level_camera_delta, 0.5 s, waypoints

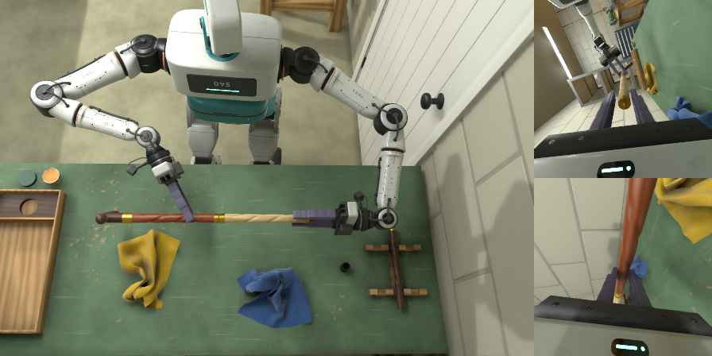R -182 1222 364, 47 30 -83, 0 94 34, 26. L 126 1221 362, -100 0 0, 0 98 -17, 37. Base. Camera 1413, 3 93 37, 100 -3 0

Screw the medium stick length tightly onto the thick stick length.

R500499500500500500474 L500500501461500499481
